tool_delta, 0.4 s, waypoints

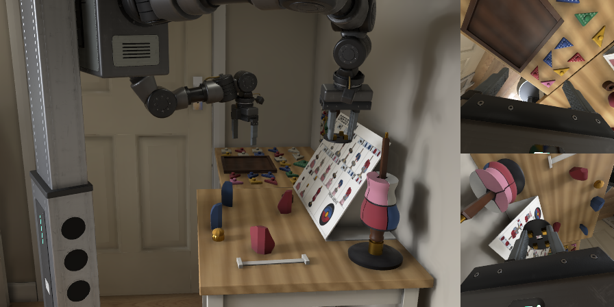R 268 261 1142, -1 97 24, -100 0 -3, 37. L 54 414 1724, 0 100 0, 53 0 -85, 110. Base. Camera 556, 0 26 96, 100 -1 0

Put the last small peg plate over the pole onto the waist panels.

R554458433500500497490 L500500500 B500500500
